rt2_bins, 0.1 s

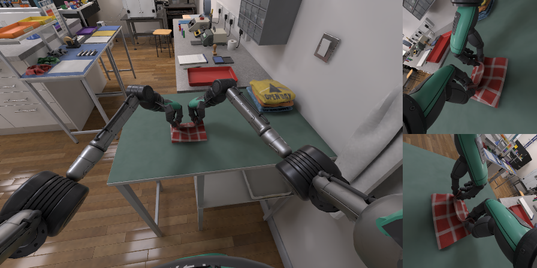R 611 -68 953, -1 -1 -100, 70 71 -1, 0, tips 15 44 122, 20 57 126, 4 54 124, -13 49 122, -28 51 109. L 604 26 956, 0 0 -100, -69 72 0, 0, tips 16 -43 123, 21 -58 125, 5 -57 125, -13 -51 122, -28 -54 109. Base. Head -8 45. Camera 92 -11 1423, 68 -10 -73, -14 -99 0

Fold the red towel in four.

0 130 128 125 128 128 128 255 128 128 128 128 128 128 128 128 128 128 128 128 128 128 128 130 127 126 128 128 128 255 128 128 128 128 128 128 128 128 128 128 128 128 128 128 128 128 128 128 128 128
